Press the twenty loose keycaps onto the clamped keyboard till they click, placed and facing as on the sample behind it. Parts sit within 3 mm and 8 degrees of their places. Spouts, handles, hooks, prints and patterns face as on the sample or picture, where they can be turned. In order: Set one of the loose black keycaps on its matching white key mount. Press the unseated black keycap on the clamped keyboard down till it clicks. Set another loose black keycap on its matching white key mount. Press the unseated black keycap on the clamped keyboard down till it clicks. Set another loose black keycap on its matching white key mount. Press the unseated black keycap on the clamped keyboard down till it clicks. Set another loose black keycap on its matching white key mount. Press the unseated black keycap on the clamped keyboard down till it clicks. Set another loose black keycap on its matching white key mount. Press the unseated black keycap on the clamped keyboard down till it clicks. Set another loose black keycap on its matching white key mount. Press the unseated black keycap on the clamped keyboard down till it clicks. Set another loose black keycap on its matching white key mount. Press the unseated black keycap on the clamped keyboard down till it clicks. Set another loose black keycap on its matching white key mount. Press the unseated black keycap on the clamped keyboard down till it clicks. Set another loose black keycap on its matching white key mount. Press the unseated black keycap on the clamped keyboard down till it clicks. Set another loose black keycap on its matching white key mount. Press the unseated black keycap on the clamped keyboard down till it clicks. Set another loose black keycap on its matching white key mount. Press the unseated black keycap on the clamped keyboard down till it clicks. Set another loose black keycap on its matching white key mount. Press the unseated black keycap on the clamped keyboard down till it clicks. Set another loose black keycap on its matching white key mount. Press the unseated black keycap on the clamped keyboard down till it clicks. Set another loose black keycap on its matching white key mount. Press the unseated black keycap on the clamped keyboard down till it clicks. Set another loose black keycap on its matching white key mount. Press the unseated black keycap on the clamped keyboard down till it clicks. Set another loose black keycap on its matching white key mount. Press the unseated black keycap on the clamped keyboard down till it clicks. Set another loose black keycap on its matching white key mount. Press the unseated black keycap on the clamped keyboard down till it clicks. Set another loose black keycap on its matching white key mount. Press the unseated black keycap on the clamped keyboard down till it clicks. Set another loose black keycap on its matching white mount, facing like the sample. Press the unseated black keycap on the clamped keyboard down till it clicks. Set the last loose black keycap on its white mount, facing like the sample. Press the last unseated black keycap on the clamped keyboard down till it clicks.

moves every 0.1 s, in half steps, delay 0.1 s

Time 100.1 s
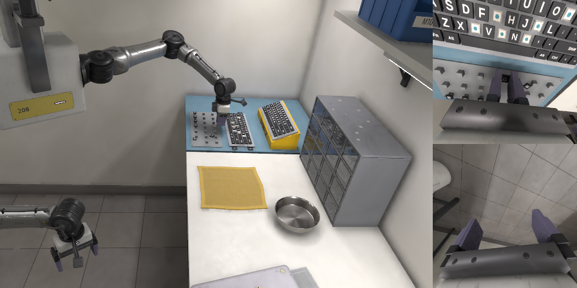C534 R418724418500600500421500439094e337684427 L531699597499600499509500400015e467627637

L579508530
L558516522
L533520514
L515520507
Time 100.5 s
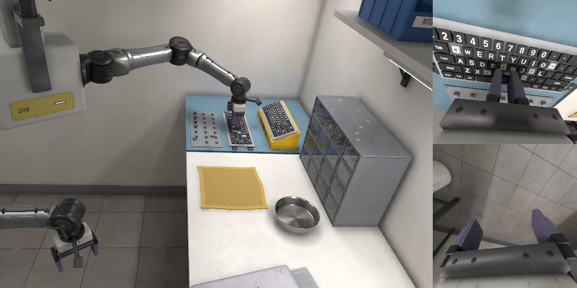C534 R418724418500600500421500439094e337685427 L546701603499600500509500400015e474630630

L504514501
L500508500
L500504500
hold
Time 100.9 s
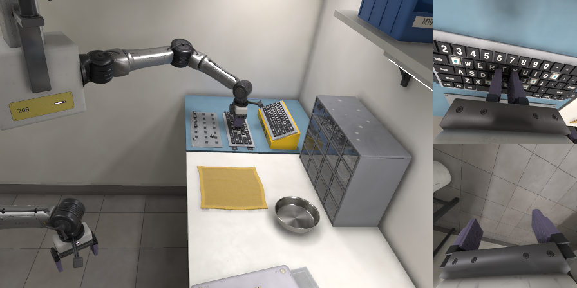C534 R418724418500600500421500439094e337684427 L547703603500600500509500400015e474631629

hold
L500502500500500500510
L500502500500500500509
hold
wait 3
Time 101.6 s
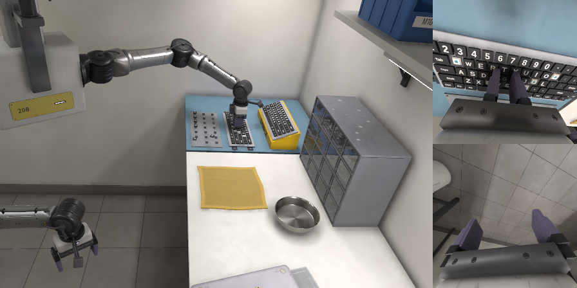C534 R418724419500600500421500439094e337685427 L547703604500600500509500400024e474631629

L500498494498500499500
L500490487492500500500
L500488481490500499500
L501496477
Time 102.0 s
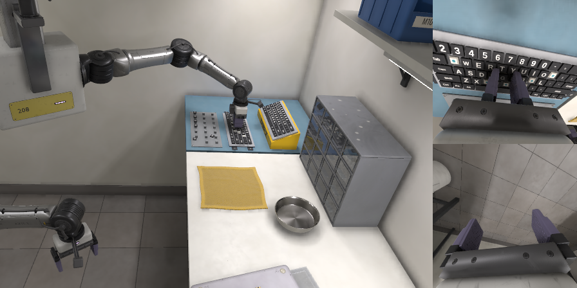C534 R418724418500600500421500439094e337685427 L547702602500600496509496400024e474630629

L502506480
L501512490
L499518498
L500528500
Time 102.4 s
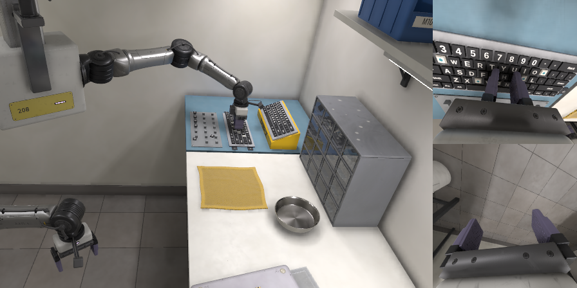C534 R418724418500600500421500439094e337684427 L548703598501600495509495401024e475631628

L498534499
L498534499
hold
hold
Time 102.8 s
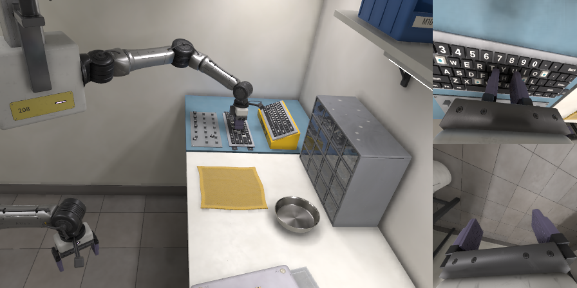C534 R418724419500600500421500439094e337684427 L548703598500600496510496401023e475631628

L497512501504502499500
L493492502508502500500
L469480499
L444474498
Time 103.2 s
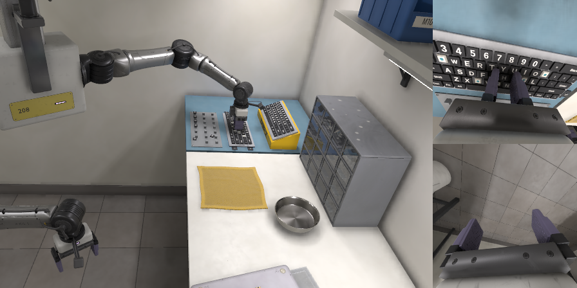C534 R418724418500600500421500439094e337685427 L545702598500600500509500400024e474630629

L418482496
L397492494e439480561
L388500491e439478555
L386502488e442476547
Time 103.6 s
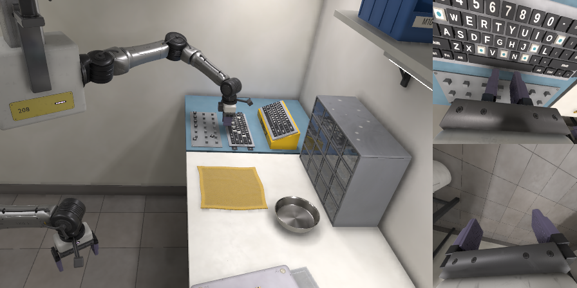C534 R418724418500600500421500439094e337684427 L524699597500600500509500400024e462625641

L388502489e443476541
L394502490e450480533
L413510492e461484524
L435516493e474490515
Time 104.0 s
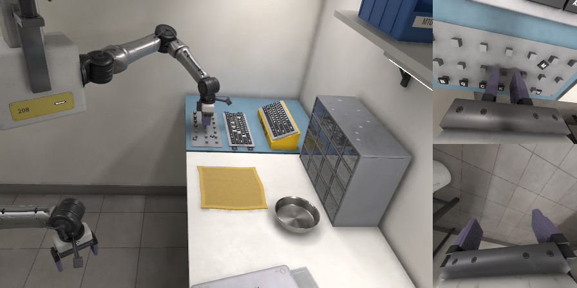C534 R418724418500600500421500439094e337685427 L502700595500600500509500400024e451620649

L466516496
L490514499
L500510500
L502506501
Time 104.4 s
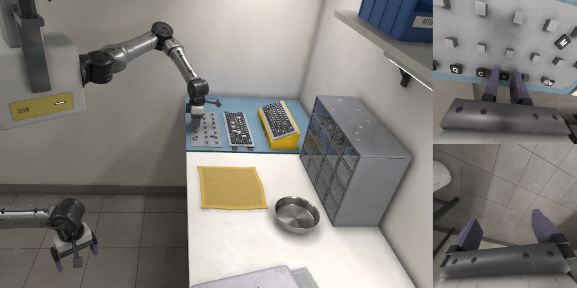C534 R418724418500600500421500439094e337685427 L498703594500600500509500400024e450620649

hold
hold
hold
L500500500500500500476
hold
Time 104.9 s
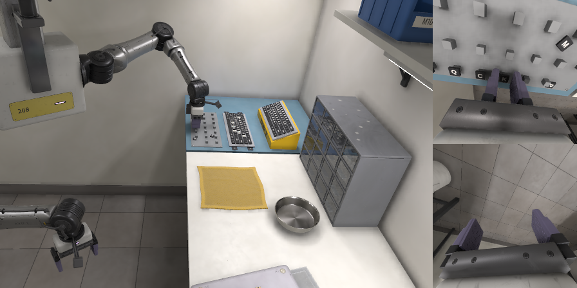C534 R418724418500600500421500439094e337685427 L498703594500600500509500400024e450620649

hold
hold
hold
hold
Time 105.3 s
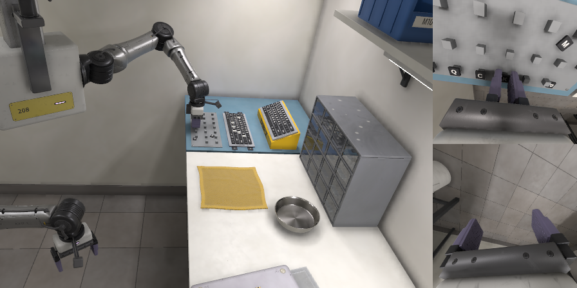C534 R418724418500600500421500439094e337685427 L498703594500600500509500400015e450620649

L500498500
L500490500
L504482499
L530480497
L561482494
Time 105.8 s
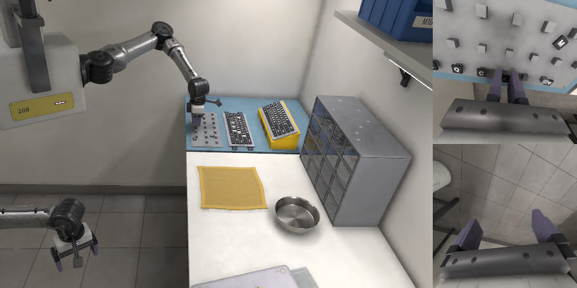C534 R417724418500600500421500439094e337685427 L502700594500600500509500400015e451620649

L587488489
L604494488
L610498488
L610500488
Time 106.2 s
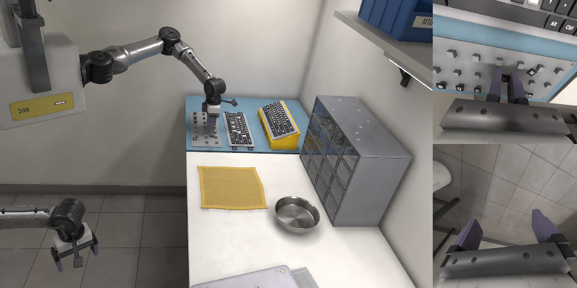C534 R418724418500600500421500439094e337685427 L522699592499600500509500400015e463624641

L610502488
L608506489
L591512490
L565518493
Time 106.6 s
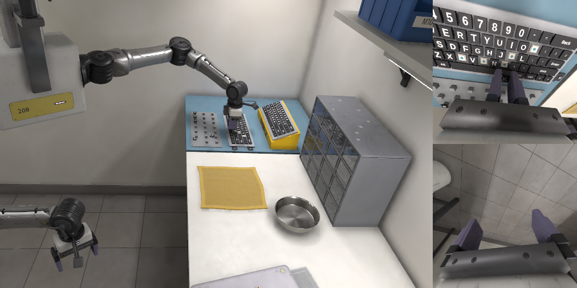C534 R418724418500600500421500439094e337685427 L546700589499600499509499400015e475631627

L534520498
L510518501
L499512502
L500506500
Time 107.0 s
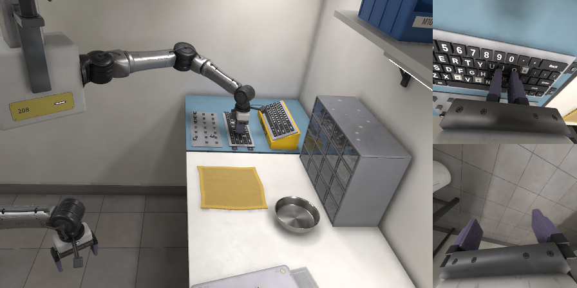C534 R418724418500600500421500439094e337685427 L548703589500600500509500400015e478633623

hold
L500502500
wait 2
L500502500500500500510
L500502500500500500509
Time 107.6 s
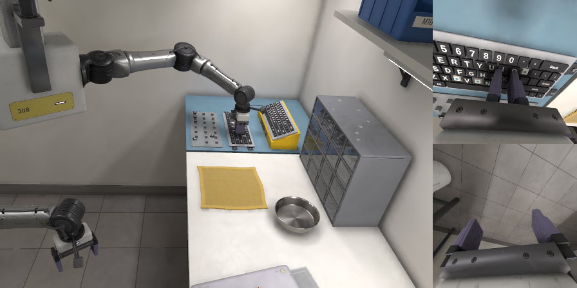C534 R418724418500600500421500439094e337685427 L549703589500600500509500400015e478633623

hold
hold
L498498506504500501500
L498490514508500500500
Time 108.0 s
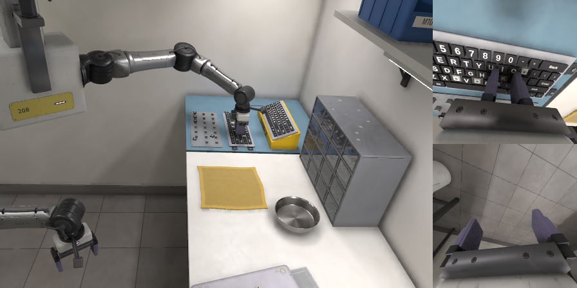C534 R418724418500600500421500439094e337685427 L548703589500600500509500400024e478633623

L499488518508500500500
L497496522
L499506518
L499512510
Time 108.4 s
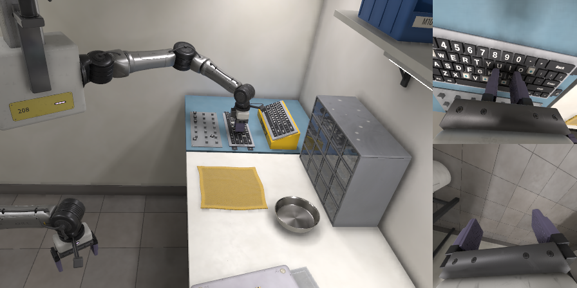C534 R418724418500600500421500439094e337685427 L548702593499600505509505400024e478632625

L499518502
L500528500
L500534500
L500534500
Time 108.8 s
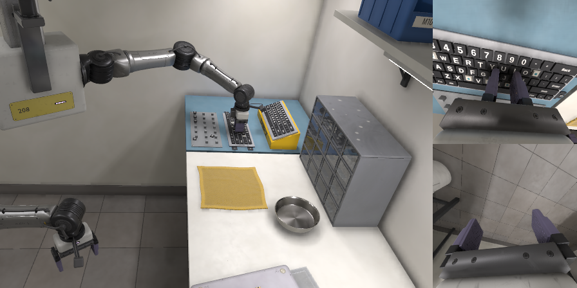C534 R418724419500600500421500439094e337685427 L548703594499600503509503400024e477632625

hold
hold
hold
L500512500503500499500
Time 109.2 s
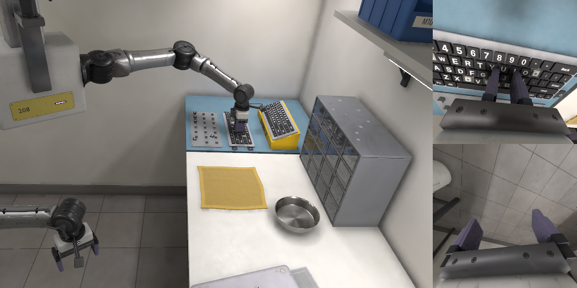C534 R418724419500600500421500439094e337685427 L548703594500600502509502400024e477632625

L496492499498500499500
L479480502498500499500
L457474510
L432482517e454478555
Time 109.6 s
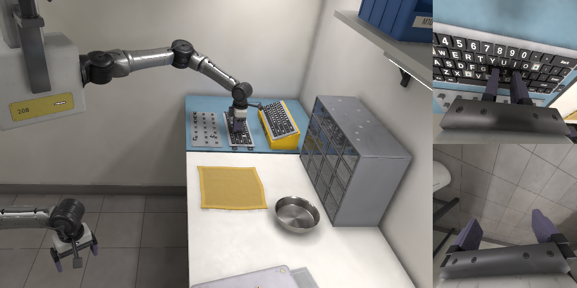C534 R418724418500600500421500439094e337685426 L542700595500600500508500400024e474629630

L414492522e444476560
L406498521e438476560
L406500521
L406502519
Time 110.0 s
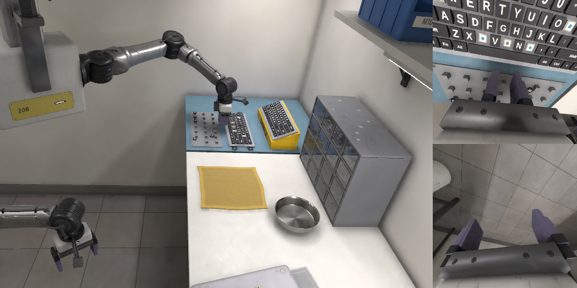C534 R418724418500600500421500439094e337684427 L521699599501600500508500400024e461624642

L408502522
L406502521
L410504520
L428512516
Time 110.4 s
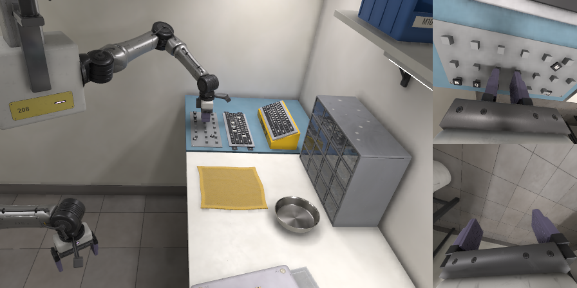C534 R418724418500600500421500439094e337684427 L502700604501600500508500400024e447618651

L451516510
L478516504e487504507
L493514502
L500508500
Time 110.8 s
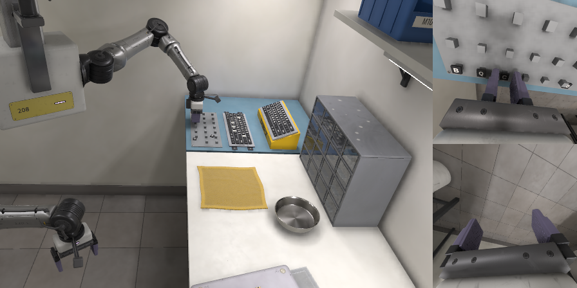C534 R418724418500600500421500439094e337685427 L497703605500600500508500400024e443618653

L500504500
hold
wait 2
L500502500500500500476
hold
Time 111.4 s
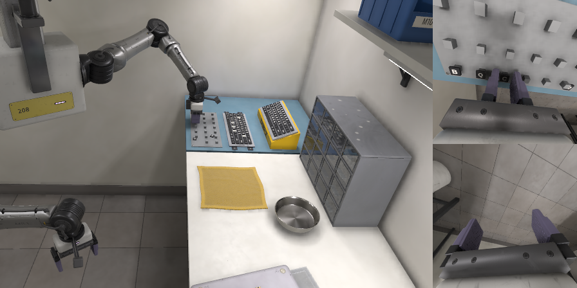C534 R418724418500600500421500439094e337685427 L497703605500600500508500400024e444618653

hold
hold
hold
hold
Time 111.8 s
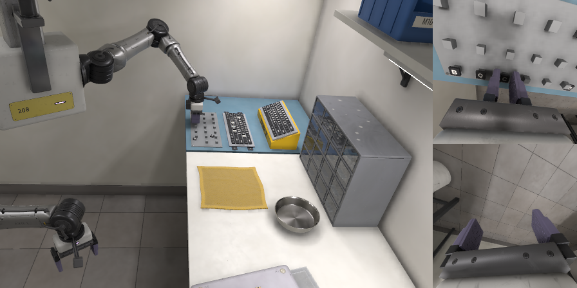C534 R418724418500600500421500439094e337685427 L497704605500600500508500400015e444618653

hold
hold
L500494500
L500484500
L514480502
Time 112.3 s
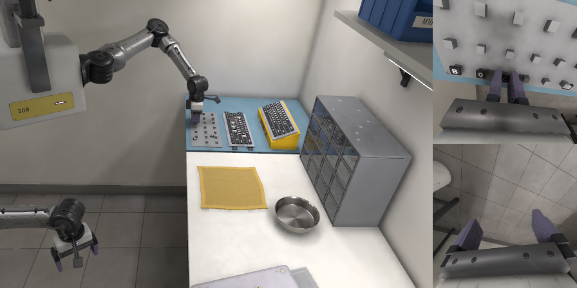C534 R418724418500600500421500439094e337685427 L497701605500600500509500400015e443617653

L536482505
L563486507
L587490508
L600496510
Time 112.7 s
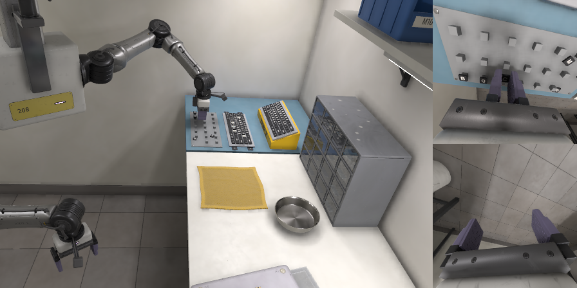C534 R418724418500600500421500439094e337685427 L510699606500600500508500400015e449619650

L603498511e554530468
L603502513
L601504512
L589508511
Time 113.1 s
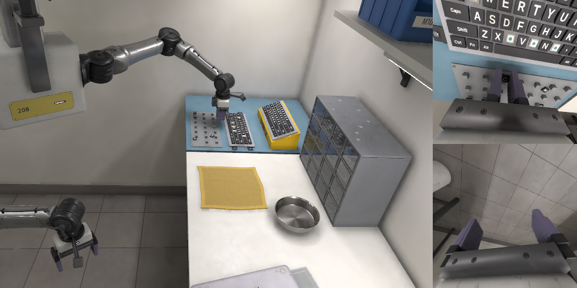C534 R418724418500600500421500439094e337684427 L534699609500600500508500400015e462625641

L567514508
L540520506
L515520505
L503516503
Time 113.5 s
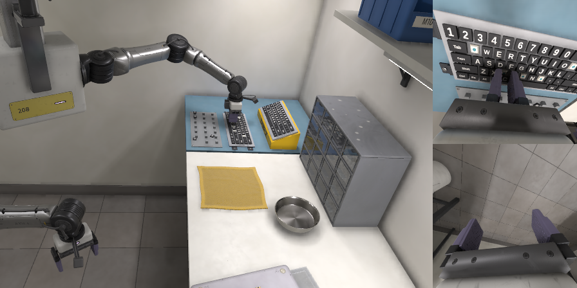C534 R418724418500600500421500439094e337684427 L542703610500600500508500400015e469628635

L500510500
hold
hold
hold
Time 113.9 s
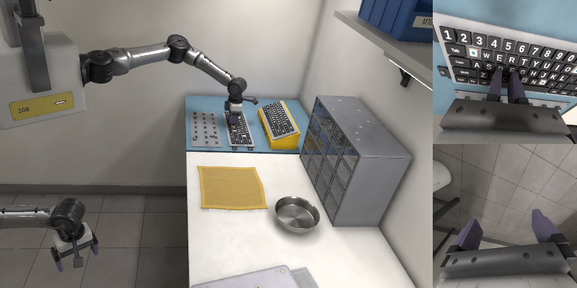C534 R418724418500600500421500439094e337684427 L542703610500600500508500400015e469628635

L500502500500500500510
L500502500500500500509
hold
hold
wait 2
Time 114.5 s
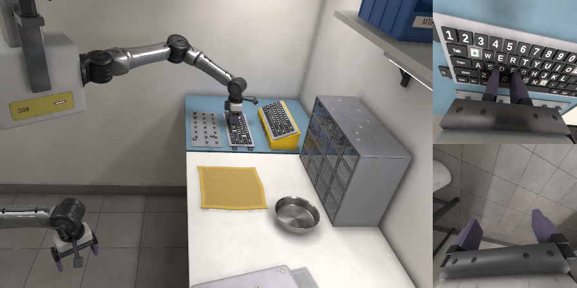C534 R418724419500600500421500439094e337684427 L542703610500600500509500400024e469628635

L499500497
L499494504504500501500
L498488514510498501500
L499492523
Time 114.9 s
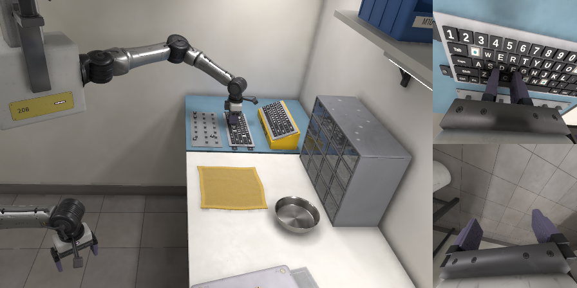C534 R418724418500600500421500439094e337684427 L542702611500600504509504400024e469628635

L499500525
L499508516
L499514504
L501524498
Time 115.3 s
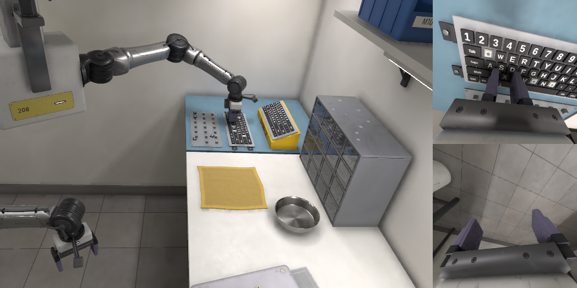C534 R418724418500600500421500439094e337684427 L542703615500600504509504401024e469628635

L499534497
L498534499502502501500
L498534499
hold
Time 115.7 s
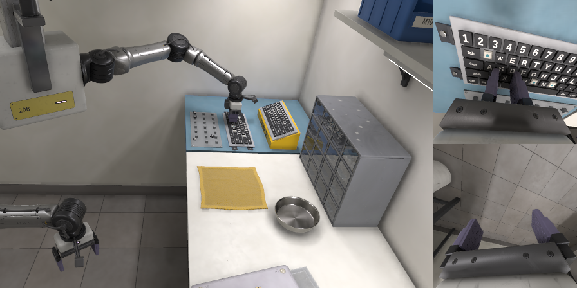C534 R418724419500600500421500439094e337684427 L542703615499600502509502400024e469628635

hold
L499512497501500498500
L495492496497500497500
L474480496
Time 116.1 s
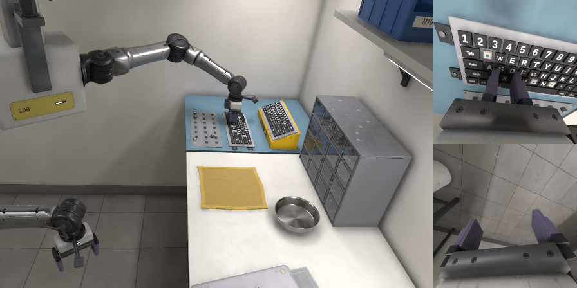C534 R418724418500600500421500439094e337685427 L541703614500600500509500400024e468628636

L451474502
L425482504e444478548
L405492504e434478551
L395500501499500502500
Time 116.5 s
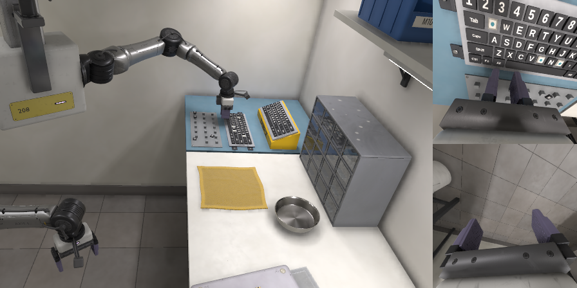C534 R418724418500600500421500439094e337685427 L526699615501600501509501400024e456623646

L393500501
L397502502
L401506503e434476532
L420512501e446486525
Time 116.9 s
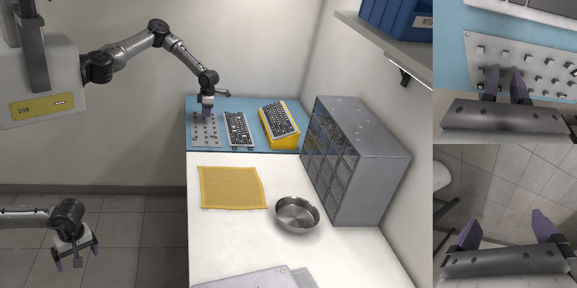C534 R418724418500600500421500439094e337684427 L504699615500600501509501400024e442617654

L444516499
L473516500
L494512500
L500508500
